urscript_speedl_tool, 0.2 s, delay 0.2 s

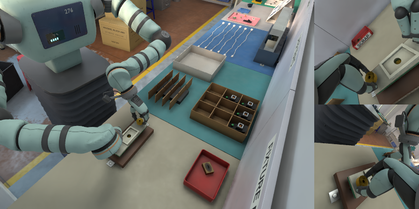R -126 586 372, 0 100 1, 10 -1 100, 13, tips 13 21 105, 12 57 105, 6 36 62. L -48 587 489, -1 100 0, -87 -1 49, 15, tips 12 -19 105, 12 -57 105, 6 -36 62. Base. Camera 657, 2 71 71, 100 -3 0

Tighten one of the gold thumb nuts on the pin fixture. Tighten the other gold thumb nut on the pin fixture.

speedl(in_tool([-0.002, -0.003, 0.002, 0.01, 0.02, 2.09]), a=5) # right
rq_move(255) # right
set_thumb([0.005, 0.005, 0.002]) # right
set_index([0.001, -0.005, -0.002]) # right
set_middle([0.000, 0.001, -0.011]) # right
speedl(in_tool([0.001, 0.001, 0.003, -0.02, 0.02, 2.10]), a=5) # left
rq_move(255) # left
set_thumb([0.004, -0.045, -0.011]) # left
set_index([0.008, 0.040, -0.010]) # left
set_middle([0.000, 0.000, -0.010]) # left
set_base([0.000, 0.000, 0.00])
